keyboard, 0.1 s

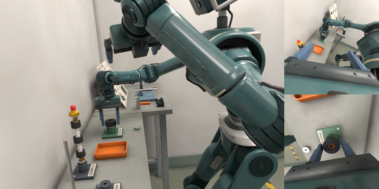R -174 382 953, 1 100 -2, -100 0 -10, 59. L -29 50 595, -16 48 86, 97 -9 23, 110. Base. Camera 441, -2 26 96, 100 8 0

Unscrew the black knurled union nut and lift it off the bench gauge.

-
